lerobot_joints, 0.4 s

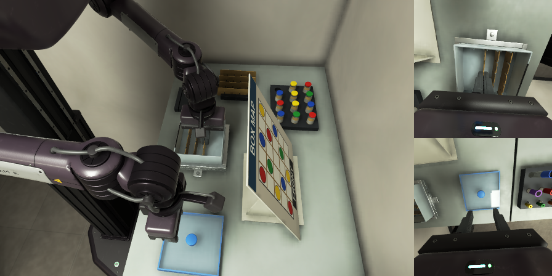R joints -34 -1 1 122 -2 -88 0, 276 -228 142, -1 0 -100, -1 -100 0, 46. L joints -9 12 -35 92 -22 -77 -32, 300 55 45, -1 0 -100, -100 1 1, 0. Torso joints 945. Base. Camera 392 -420 708, -11 58 -80, 99 11 -5
{"right_j1.pos": -34.5, "right_j2.pos": -1.1, "right_j3.pos": 1.5, "right_j4.pos": 122.0, "right_j5.pos": -1.7, "right_j6.pos": -87.7, "right_j7.pos": 0.3, "right_grip.pos": 42, "left_j1.pos": -9.3, "left_j2.pos": 12.4, "left_j3.pos": -35.4, "left_j4.pos": 92.4, "left_j5.pos": -21.9, "left_j6.pos": -76.8, "left_j7.pos": -32.0, "left_grip.pos": 0, "t1.pos": 944.9, "forward.pos": 0.0, "left.pos": 0.0, "turn_left.pos": 0.0}

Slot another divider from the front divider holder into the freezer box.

{"right_j1.pos": -34.5, "right_j2.pos": -1.2, "right_j3.pos": 1.5, "right_j4.pos": 122.0, "right_j5.pos": -1.7, "right_j6.pos": -87.8, "right_j7.pos": 0.3, "right_grip.pos": 42, "left_j1.pos": -9.1, "left_j2.pos": 12.5, "left_j3.pos": -35.6, "left_j4.pos": 92.3, "left_j5.pos": -21.7, "left_j6.pos": -76.9, "left_j7.pos": -32.0, "left_grip.pos": 15, "t1.pos": 944.8, "forward.pos": -0.2, "left.pos": 0.1, "turn_left.pos": 0.0}
